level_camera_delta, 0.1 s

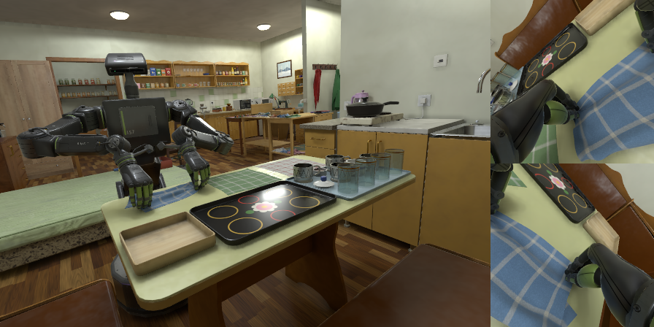R -361 313 822, -1 100 -2, 76 -1 -65, 0, tips 14 41 126, 22 50 126, 4 48 126, -12 47 122, -28 49 109. L -214 312 964, 0 100 0, -64 0 77, 0, tips 15 -40 126, 21 -51 126, 2 -47 125, -12 -47 122, -28 -49 110. Base. Camera 328, -2 23 97, 100 7 0

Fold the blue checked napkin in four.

R499504500500500500500t505534482i497481492m501490494r500500500l501500500 L500503501500500500500t506451472i497528486m504512493r500500500l500500500 B500500500
